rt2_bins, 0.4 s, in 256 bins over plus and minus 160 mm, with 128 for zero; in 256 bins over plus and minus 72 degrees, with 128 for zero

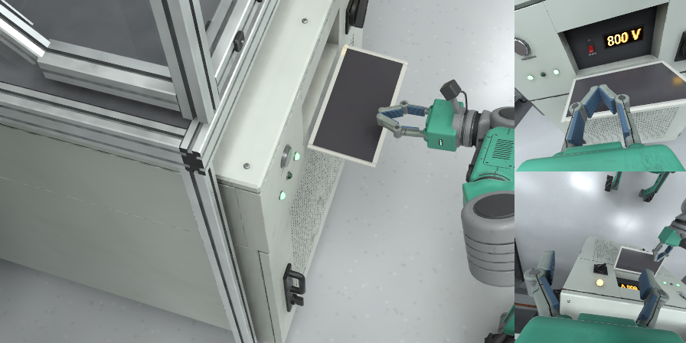R 524 -207 929, 0 0 -100, 0 100 0, 116. L 583 65 694, 99 0 -16, 0 -100 -1, 0. Camera 467 840 1865, 22 -45 -87, -95 -31 -8

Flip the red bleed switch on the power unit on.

0 128 128 128 128 128 128 0 194 139 130 128 141 128 255
